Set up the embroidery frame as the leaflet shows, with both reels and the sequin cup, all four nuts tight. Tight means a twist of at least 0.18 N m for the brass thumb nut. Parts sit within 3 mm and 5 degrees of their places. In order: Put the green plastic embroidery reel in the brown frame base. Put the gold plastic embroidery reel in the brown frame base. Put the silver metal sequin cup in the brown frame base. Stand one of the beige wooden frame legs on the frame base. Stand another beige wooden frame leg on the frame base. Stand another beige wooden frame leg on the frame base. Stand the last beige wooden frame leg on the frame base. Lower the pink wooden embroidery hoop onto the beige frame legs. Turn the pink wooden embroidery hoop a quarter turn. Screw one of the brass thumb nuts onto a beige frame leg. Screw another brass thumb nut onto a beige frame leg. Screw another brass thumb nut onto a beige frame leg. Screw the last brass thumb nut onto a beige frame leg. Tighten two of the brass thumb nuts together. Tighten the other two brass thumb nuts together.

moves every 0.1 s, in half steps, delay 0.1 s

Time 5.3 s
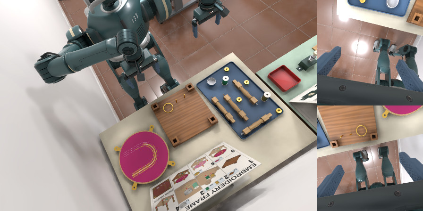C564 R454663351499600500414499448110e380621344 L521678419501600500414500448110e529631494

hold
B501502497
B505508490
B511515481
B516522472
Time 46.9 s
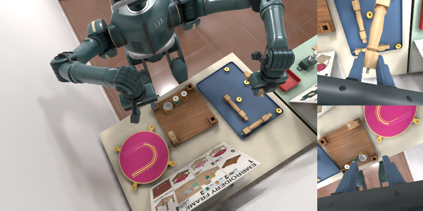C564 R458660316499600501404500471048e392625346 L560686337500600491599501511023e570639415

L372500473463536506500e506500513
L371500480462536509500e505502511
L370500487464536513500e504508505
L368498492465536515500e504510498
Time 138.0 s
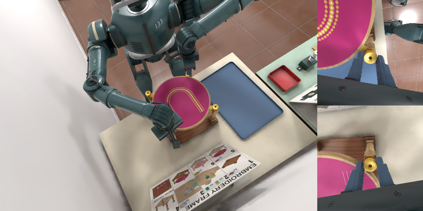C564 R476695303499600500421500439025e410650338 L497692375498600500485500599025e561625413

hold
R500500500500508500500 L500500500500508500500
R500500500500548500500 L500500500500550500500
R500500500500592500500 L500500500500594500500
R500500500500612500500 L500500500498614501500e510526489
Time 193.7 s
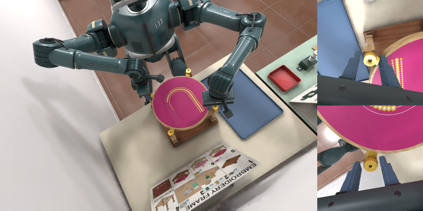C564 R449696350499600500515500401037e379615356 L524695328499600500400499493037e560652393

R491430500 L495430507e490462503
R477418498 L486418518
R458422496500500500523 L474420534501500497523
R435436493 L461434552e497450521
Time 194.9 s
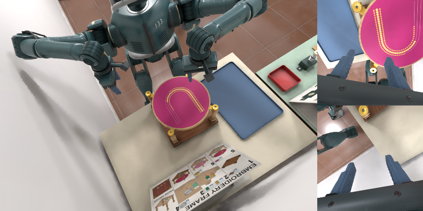C564 R424666347500600500515500401060e353617369 L509665348499600500400499494060e557632400

hold
hold
hold
hold
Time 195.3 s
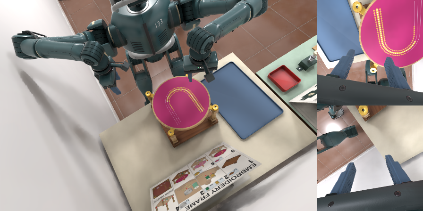C564 R424667347499600501515501401060e353617369 L509665348499600501400499494060e557632400

hold
hold
hold
hold
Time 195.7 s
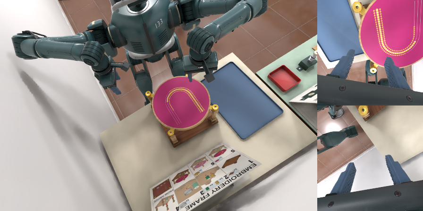C564 R424667347499600501515501401060e353617369 L509665348499600501400499494060e557632400

hold
hold
hold
hold
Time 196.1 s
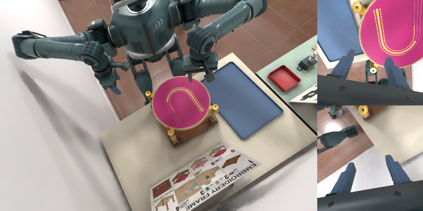C564 R424667347499600501515501401060e353617369 L509665348499600501400499494060e557632400

done
